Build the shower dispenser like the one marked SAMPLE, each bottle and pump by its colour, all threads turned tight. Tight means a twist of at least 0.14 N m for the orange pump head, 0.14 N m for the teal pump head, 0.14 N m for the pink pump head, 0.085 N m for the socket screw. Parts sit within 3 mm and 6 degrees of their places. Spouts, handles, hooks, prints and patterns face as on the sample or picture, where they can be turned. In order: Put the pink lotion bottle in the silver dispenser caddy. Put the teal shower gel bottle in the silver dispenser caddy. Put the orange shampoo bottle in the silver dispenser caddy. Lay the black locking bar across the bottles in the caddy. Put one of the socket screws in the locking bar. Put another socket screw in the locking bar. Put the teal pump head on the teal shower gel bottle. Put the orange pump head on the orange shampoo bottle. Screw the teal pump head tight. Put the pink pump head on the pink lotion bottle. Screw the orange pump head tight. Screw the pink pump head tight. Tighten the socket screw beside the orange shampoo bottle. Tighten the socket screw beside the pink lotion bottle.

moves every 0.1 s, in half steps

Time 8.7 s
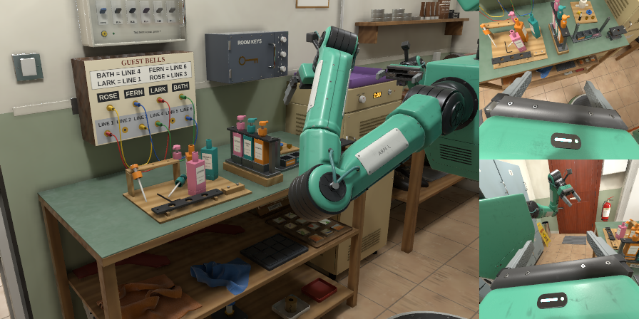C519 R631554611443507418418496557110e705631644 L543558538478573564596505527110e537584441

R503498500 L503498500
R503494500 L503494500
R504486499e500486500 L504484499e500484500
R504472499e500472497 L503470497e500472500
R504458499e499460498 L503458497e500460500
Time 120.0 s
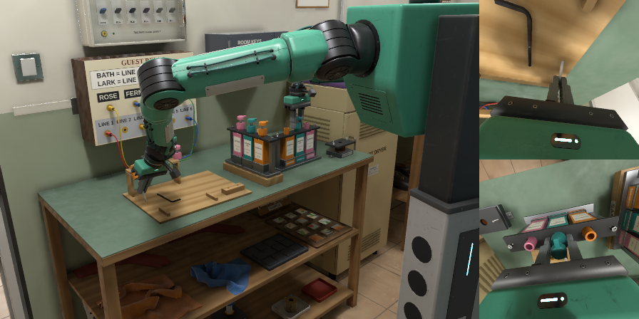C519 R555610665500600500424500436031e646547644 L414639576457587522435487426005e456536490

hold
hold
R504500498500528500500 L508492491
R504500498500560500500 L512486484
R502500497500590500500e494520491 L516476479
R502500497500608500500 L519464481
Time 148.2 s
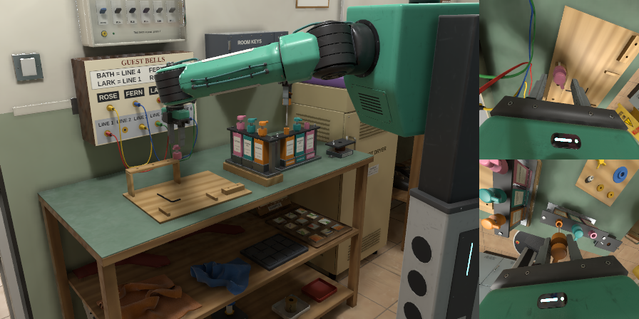C519 R544585655500600500534500594031e636542642 L440612618497600498567500426050e458542527

R504552498 L502538494502508501500
R504560500 L502540497502506501500
R503566499500500500500 L502536497500504500500
R503562499 L501530498
R504554498 L501516498
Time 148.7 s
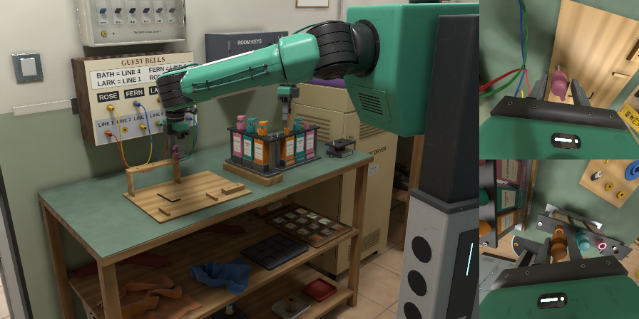C519 R544601655500600500534500594031e636549641 L439622617497600498564501423050e459546528

R503540499
R504522498
hold
hold
L503498499500500500460
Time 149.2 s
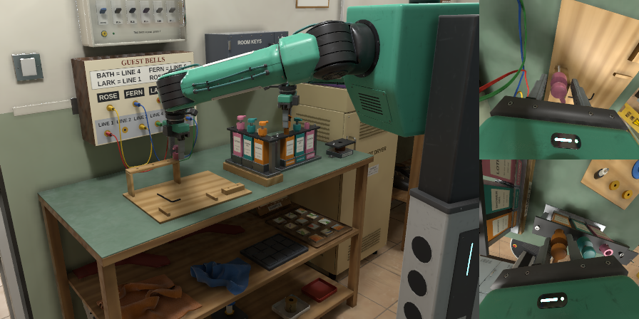C519 R544606655500600500534500594031e637552640 L439623617497600498564501423050e459546528

L503498499500500500460
L503498499500500500460
L504496498500500500469
hold
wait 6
R503506499
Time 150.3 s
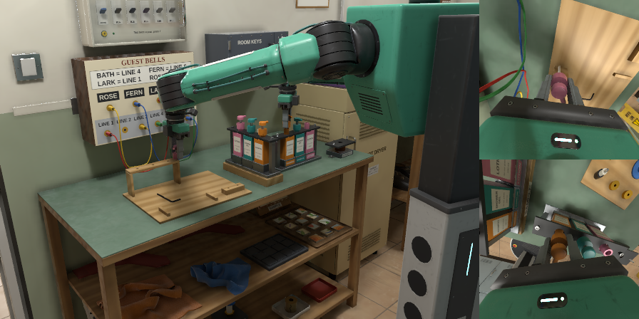C519 R544606655500600500534500594031e637552640 L439623617497600498564501423031e459546528

R503516499e491514492
R502520497
R502516497
R503508499
hold
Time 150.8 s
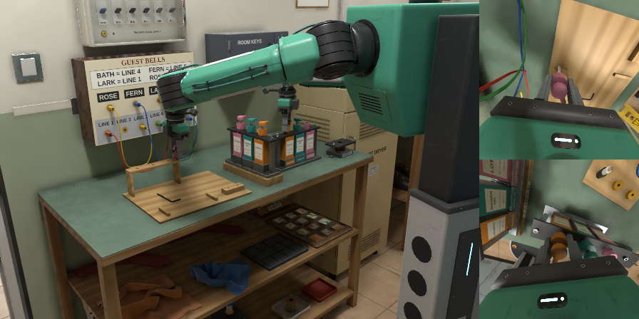C519 R544610655500600500534500594031e636555639 L439623617497600498564501423031e459546528

hold
R503500499500528500500
R503500499500558500500
R504500498500586500500
R504502498500604500500
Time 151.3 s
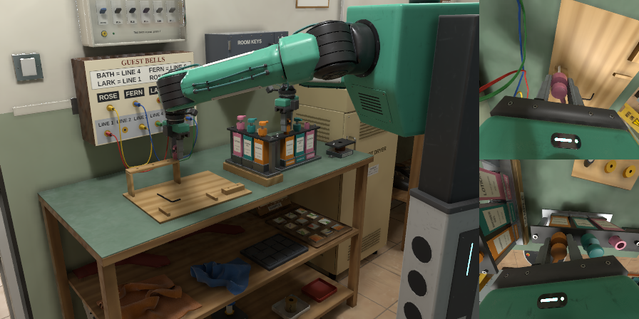C519 R544610655500600500565500576031e636556638 L439623617497600498564501423031e459546528

R504502498500614500500
R503502499500616500500e489528484
R504502498498616499500
R504502498500616500500
R504502498500616500500
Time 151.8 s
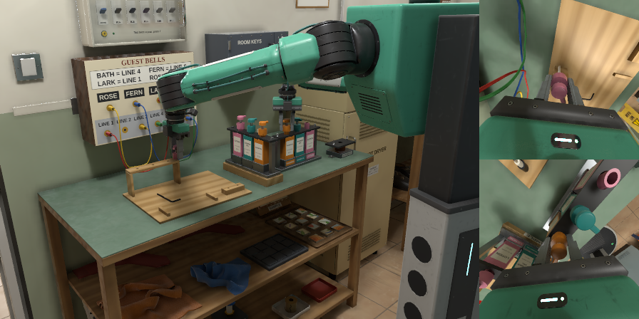C519 R543610655499600500599501484031e635562635 L439623617497600498564501423031e459546528

R504502498498616499500
R504502498498616499500
R504504498500612500500e483528478
R504504498500596500500
R504504498498576499500
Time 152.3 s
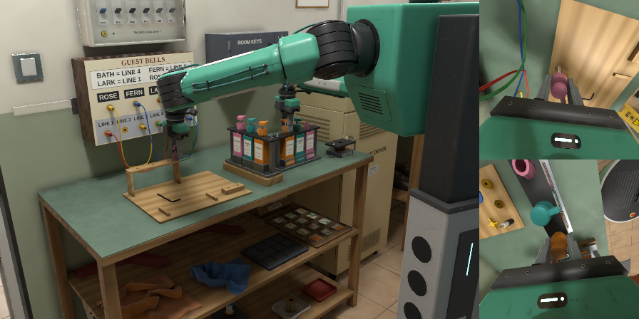C519 R543610655499600501541501409031e634569631 L439623617497600498564501423031e459546528

R504504498498544499500
R504504498498518499527
hold
hold
hold
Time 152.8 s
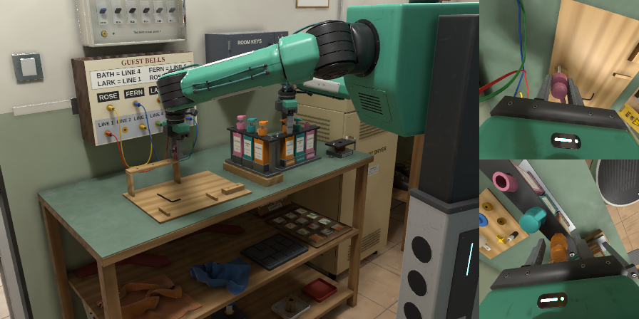C519 R543611655500600500522500403058e633570629 L439623617497600498564501423031e459546528

R504496498500494500500 L501496498
R501496498502470501500
R503496499502442501500
R503496499500414500500
R504498498500394500500
